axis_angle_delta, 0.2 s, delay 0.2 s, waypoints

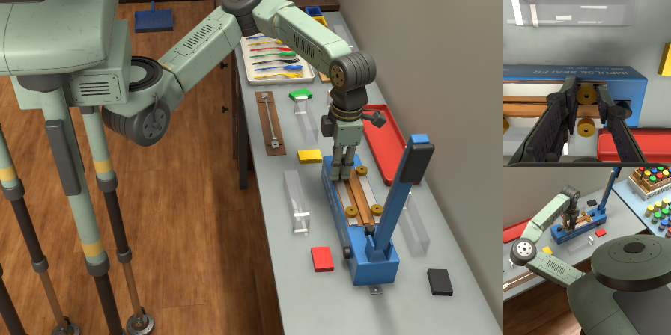R 657 -101 100, 0 0 -100, 0 100 0, 23. Base. Camera 354 -1019 921, 9 75 -66, 99 -11 1

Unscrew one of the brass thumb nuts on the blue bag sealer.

position: 0.0 -0.1 0.0; rotation: 0.00 0.00 1.00 54.1; gripper: 1.4
base: 0.0 -0.1 0.0
